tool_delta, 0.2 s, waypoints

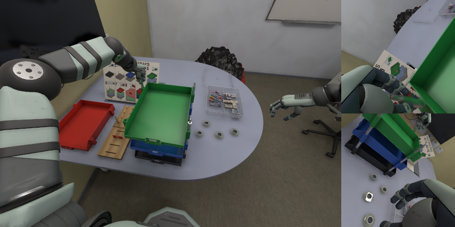R 436 400 340, 1 100 0, -83 1 56, 31, tips 13 17 104, 20 61 105, 5 61 105, -9 34 55. L -152 396 579, -3 100 3, -28 2 -96, 10, tips 13 -26 104, 20 -48 106, 5 -48 106, -8 -37 46. Base. Camera 707, 0 75 66, 100 0 0

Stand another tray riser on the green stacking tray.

R500500500500500500501t500500500i500500500m500500500r500500500 L500500498500500500512t500507500i500491499m500491499r500500502 B500500500
